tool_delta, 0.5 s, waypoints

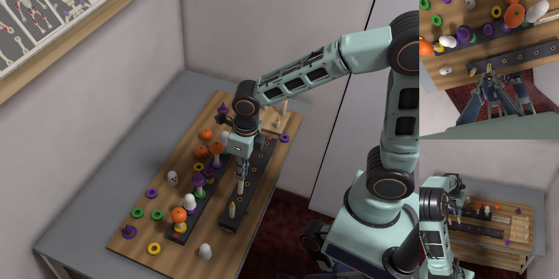R 80 852 665, 0 100 0, 42 0 91, 9. Base. Camera 1035, -1 73 68, 100 1 0

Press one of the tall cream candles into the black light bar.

R499502519500500500491 B500500500
